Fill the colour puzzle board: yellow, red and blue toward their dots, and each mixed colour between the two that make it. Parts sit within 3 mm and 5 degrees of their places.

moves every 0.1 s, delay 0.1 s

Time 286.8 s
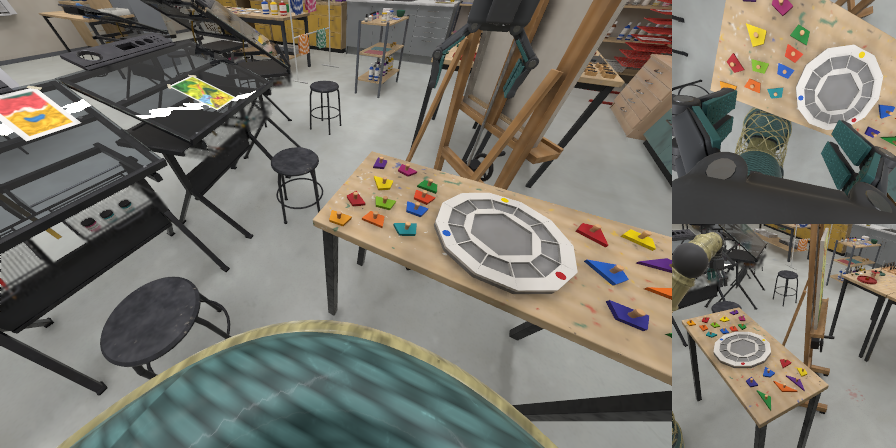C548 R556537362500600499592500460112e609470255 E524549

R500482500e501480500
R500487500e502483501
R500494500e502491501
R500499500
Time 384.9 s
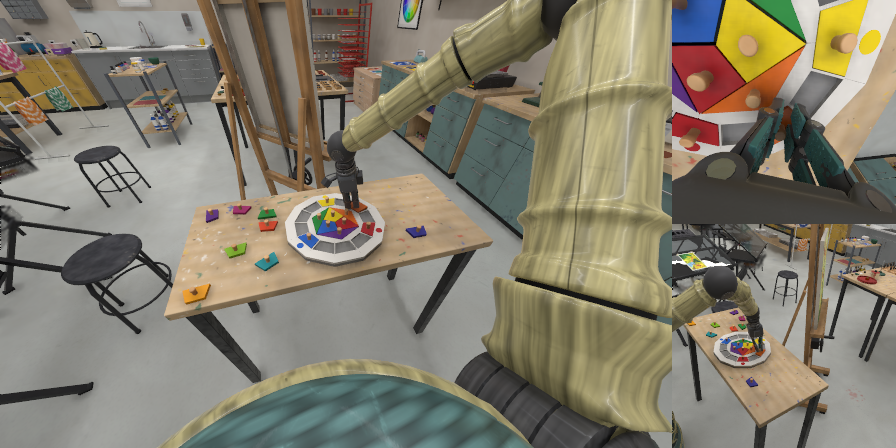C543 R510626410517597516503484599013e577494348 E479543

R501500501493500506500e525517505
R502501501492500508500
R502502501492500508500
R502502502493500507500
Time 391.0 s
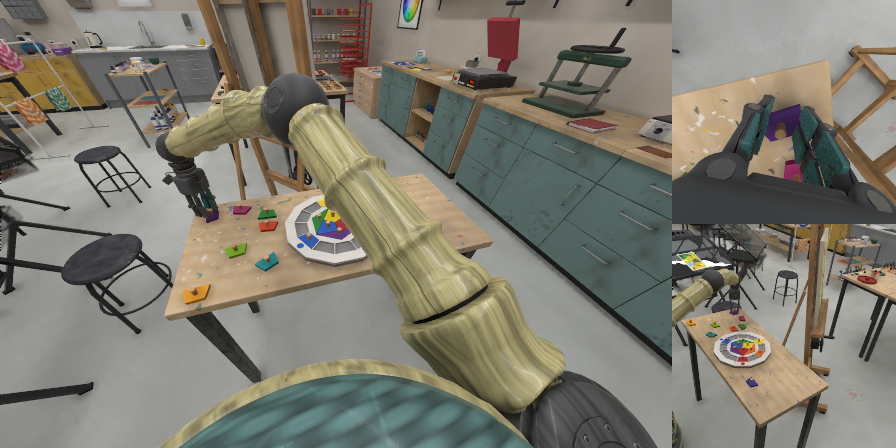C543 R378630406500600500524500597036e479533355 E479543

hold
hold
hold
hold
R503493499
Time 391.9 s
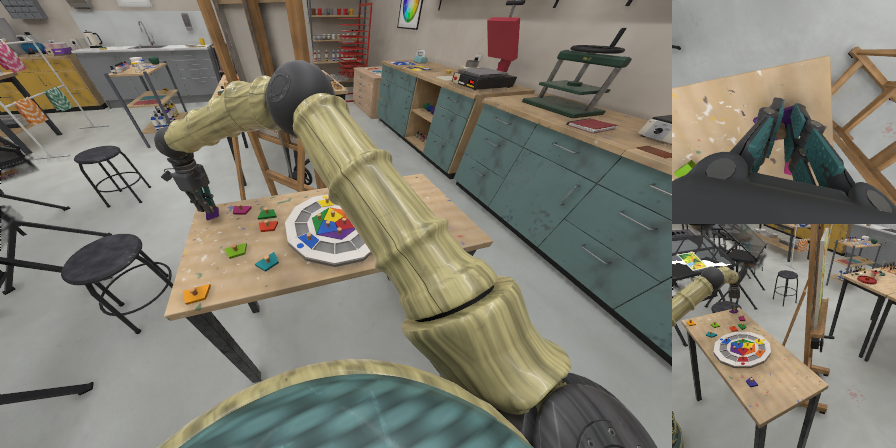C543 R381625405500600500520499598012e483527355 E479543

R540477483499486500500e545468505
R548483480499484500500e551469506
R554490478499482500500e555473506
R557496477498480500500e558478506
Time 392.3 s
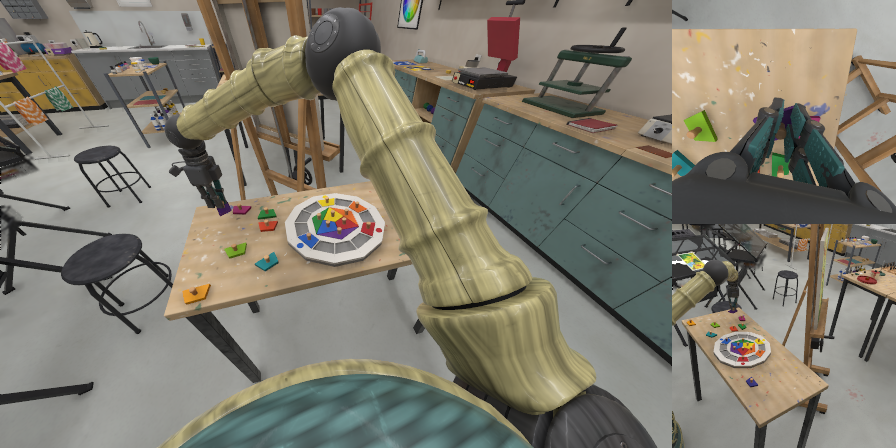C543 R398616398499600501500499600012e502512356 E479543

R557498477497480500500e558484506
R557499478497481500500e559488506
R558500478497481500500e560493505
R557500478497480501500e561496503
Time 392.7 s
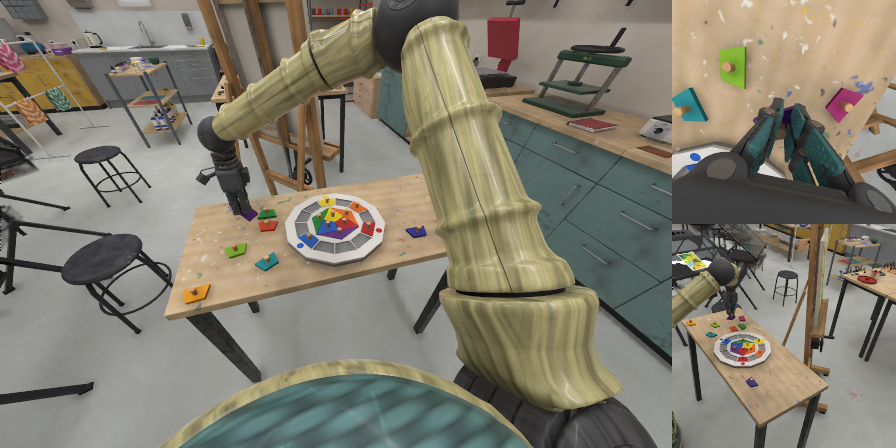C543 R423615388498600498471501596012e528504358 E479543

R557500478497480501500e561500501
R557499478496481500500e561503500
R558500478495481500500e561507499
R558500478495481500500e561510497
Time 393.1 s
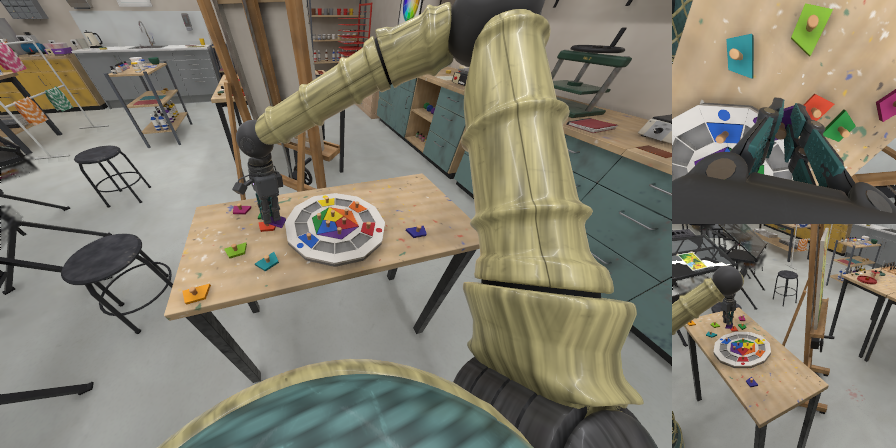C543 R449614378497600494444503583012e555503359 E479543

R558500478495480500500e560513495
R558500479495480499500e558514493
R557500480495481499500e556516491
R554503481494482499500e551518490
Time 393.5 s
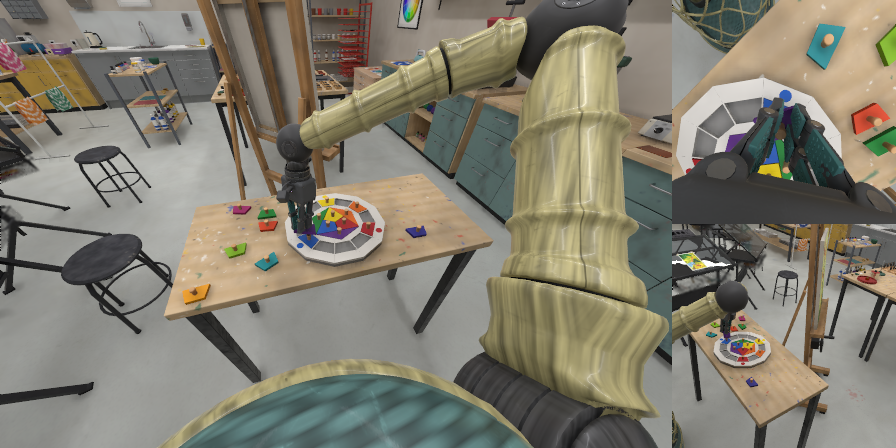C543 R474614368498599487422507562012e582508356 E479543

R549507483494483498500e543518491
R539509486495486498500e532516493
R530510489496489498500e524514495
R521511493497493498500
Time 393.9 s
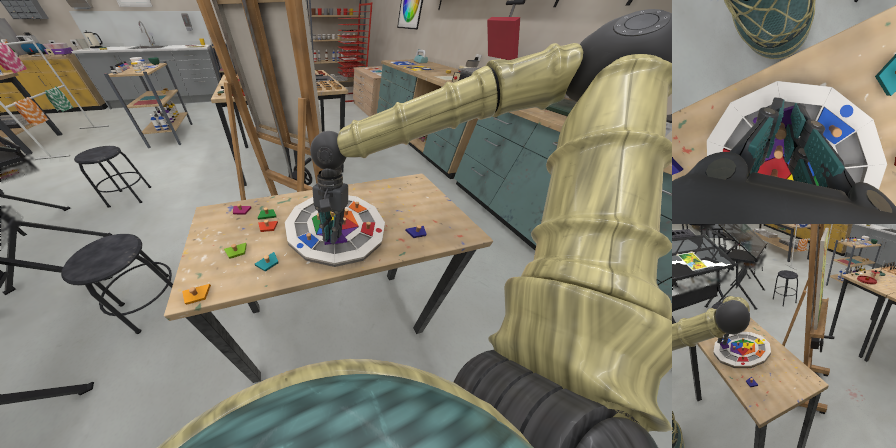C543 R495616361503598479409511540012e603515352 E479543

R512511496498496499500
R505508498
R501504499
R500501500
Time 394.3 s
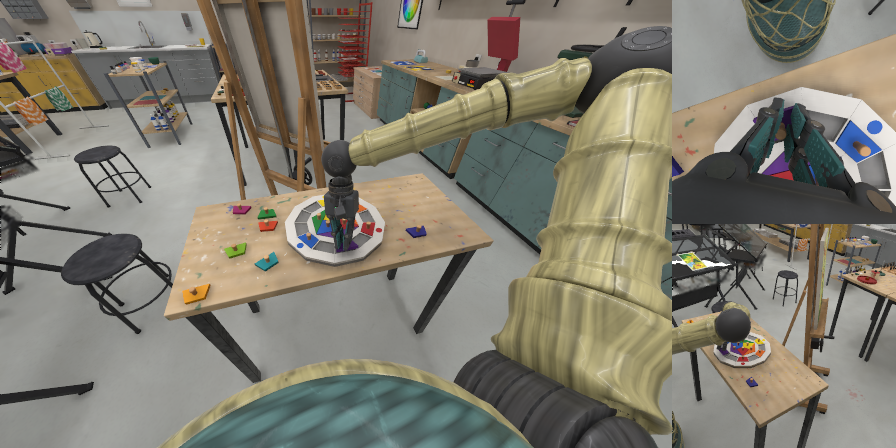C543 R501621358506597477406513533012e607519351 E479543

hold
hold
hold
R499503501501499499500
R499506502
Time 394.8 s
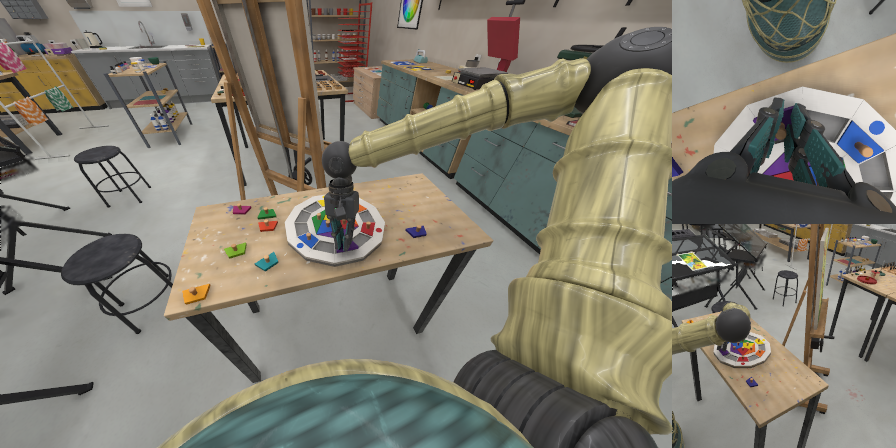C543 R502621358506597477406513533012e607519351 E479543

R498506504500499499500
R498505504
R499503504501500500500
R499502503502500501500
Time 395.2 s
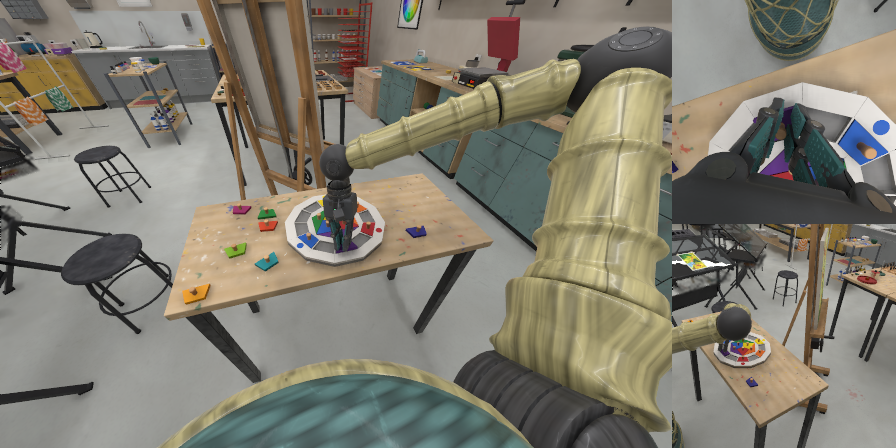C543 R501624360508597477406515531012e605519353 E479543

R499501502504500501500
R500502500507500502500
R500502498509500502500
R501502497511500503500
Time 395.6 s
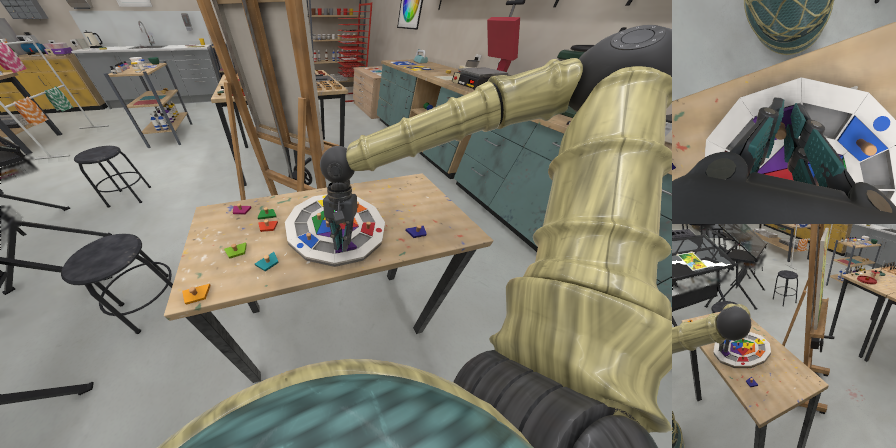C543 R501625361506598483406511532012e606518352 E479543

R501503497511500503500e508496493
R501503497509500503500
R500502498506500501500
R500501499502500500500
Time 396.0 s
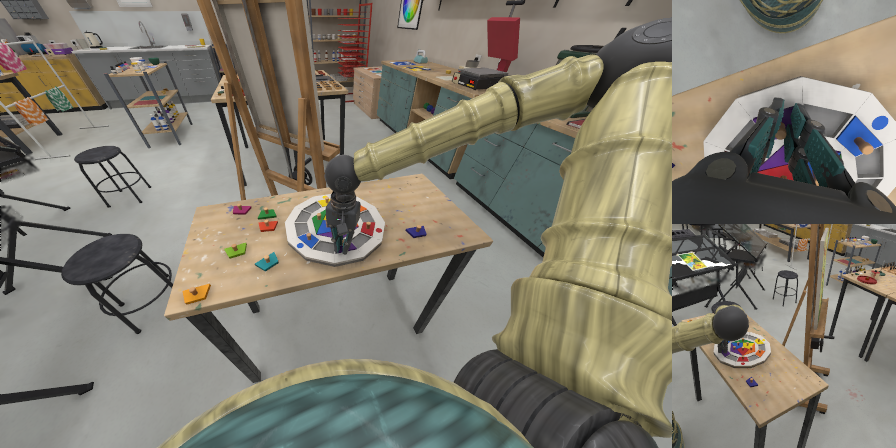C543 R501626360501600499406501533012e608516349 E479543

hold
hold
R500500499499500500511
hold
